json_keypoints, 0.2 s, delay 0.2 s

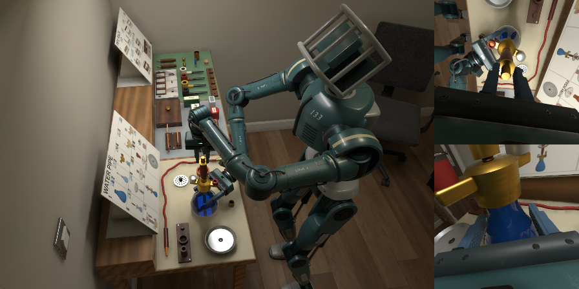R 507 31 94, 86 48 -17, 49 -87 1, 76. L 500 25 302, -1 0 -100, 99 -15 -1, 25. Base. Camera 563 926 1291, -9 -70 -71, -99 13 0
{"right": {"points": [403.9, -26.7, 114.3, 483.0, 73.3, 93.2, 530.5, -10.4, 93.9]}, "left": {"points": [501.1, 24.2, 422.1, 522.1, 21.3, 301.9, 477.7, 28.2, 302.3]}, "base": [0.0, 0.0, 0.000]}

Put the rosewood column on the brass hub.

{"right": {"points": [404.4, -27.0, 108.8, 484.9, 69.5, 85.6, 528.5, -6.8, 86.1]}, "left": {"points": [502.3, 24.8, 421.1, 516.3, 41.2, 300.9, 485.6, 8.4, 301.3]}}
